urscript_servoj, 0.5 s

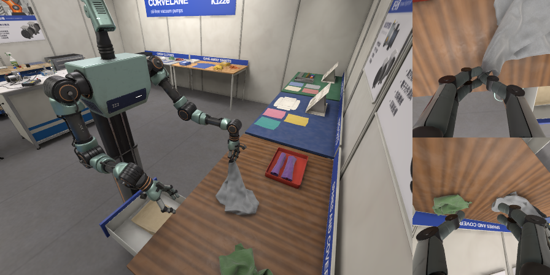R joints -2 1 105 23 -72 -126, 526 -159 1022, 51 36 -78, -58 82 0, 59, tips 0 -39 146, 12 38 147, -12 37 147. L joints 30 11 59 10 -87 76, 577 336 956, 4 0 -100, -14 -99 -1, 0, tips 0 6 144, 12 -6 146, -12 -5 145. Torso joints 934. Base. Camera 950 -513 1716, -47 69 -55, 83 56 -2
servoj([-0.0308, 0.0197, 1.8391, 0.4023, -1.2523, -2.1957]) # right
rq_move(135) # right
set_thumb([0.000, -0.039, 0.146]) # right
set_index([0.012, 0.038, 0.147]) # right
set_middle([-0.012, 0.037, 0.147]) # right
servoj([0.5196, 0.1939, 1.0325, 0.1697, -1.5218, 1.3322]) # left
rq_move(255) # left
set_thumb([0.000, 0.006, 0.144]) # left
set_index([0.012, -0.006, 0.146]) # left
set_middle([-0.012, -0.005, 0.145]) # left
set_torso([0.934])
set_base([0.000, 0.000, 0.0000])

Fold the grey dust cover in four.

set_middle([-0.012, 0.038, 0.147]) # right
servoj([0.5484, 0.2539, 0.8381, 0.2186, -1.3995, 1.2592]) # left
set_thumb([0.000, -0.017, 0.130]) # left
set_index([0.012, 0.012, 0.136]) # left
set_middle([-0.012, 0.010, 0.137]) # left
